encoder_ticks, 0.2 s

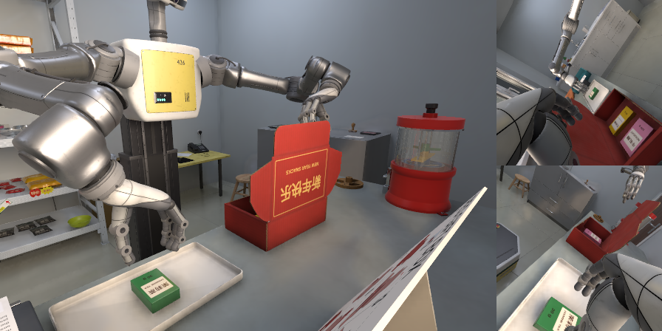R joints 57 63 -62 73 121 -70 -79, 652 -382 897, 0 0 -100, 0 100 0, 55, tips 13 15 134, 25 86 136, 6 87 135, -12 87 131. L joints 53 59 -42 105 107 -55 -58, 658 158 1051, 31 -27 -91, 14 96 -24, 79, tips 11 -4 134, 25 -98 135, 6 -99 135, -12 -99 131. Torso joints 766. Base. Camera 1089 -572 1165, -68 69 -25, 71 70 0
2698,2767,1342,2880,3424,1254,1143,55,13,15,134,25,86,136,6,87,135,-12,87,131,2652,2720,1575,3240,3268,1419,1383,79,11,-4,134,25,-98,135,6,-99,135,-12,-99,131,766,0,0,2048

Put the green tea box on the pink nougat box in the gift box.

2686,2751,1344,2862,3417,1259,1129,66,12,10,134,25,92,136,6,92,135,-12,92,131,2652,2720,1575,3240,3268,1419,1383,79,11,-4,134,25,-98,135,6,-99,135,-12,-99,131,766,0,0,2048
